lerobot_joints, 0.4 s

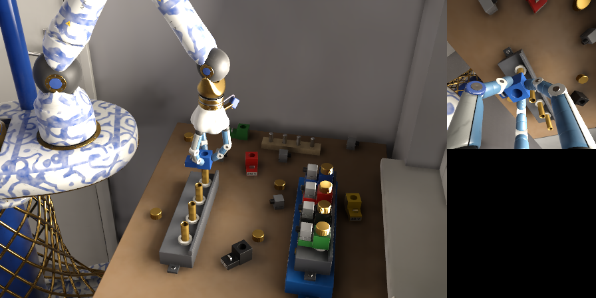R joints -2 24 -22 123 14 40 46, 404 -109 950, -6 2 -100, 23 -97 -4, 27, tips 0 -25 146, 12 7 145, -23 13 146. Torso joints 586. Base. Camera 301 -1218 1758, 10 81 -58, 99 -13 0
{"j1.pos": -1.6, "j2.pos": 23.6, "j3.pos": -22.3, "j4.pos": 122.7, "j5.pos": 13.8, "j6.pos": 39.9, "j7.pos": 46.3, "grip.pos": 19, "thumb_x.pos": 0.0, "thumb_y.pos": -25.2, "thumb_z.pos": 145.7, "index_x.pos": 12.0, "index_y.pos": 6.7, "index_z.pos": 144.8, "middle_x.pos": -22.7, "middle_y.pos": 12.6, "middle_z.pos": 145.7, "t1.pos": 585.7, "forward.pos": 0.0, "left.pos": 0.0, "turn_left.pos": 0.0}

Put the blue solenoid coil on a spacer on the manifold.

{"j1.pos": -1.0, "j2.pos": 25.5, "j3.pos": -21.5, "j4.pos": 122.0, "j5.pos": 14.6, "j6.pos": 39.5, "j7.pos": 45.3, "grip.pos": 9, "thumb_x.pos": 0.0, "thumb_y.pos": -10.1, "thumb_z.pos": 138.8, "index_x.pos": 1.4, "index_y.pos": 0.2, "index_z.pos": 139.2, "middle_x.pos": -5.7, "middle_y.pos": -2.9, "middle_z.pos": 135.7, "t1.pos": 585.7, "forward.pos": -0.1, "left.pos": 0.1, "turn_left.pos": 0.0}
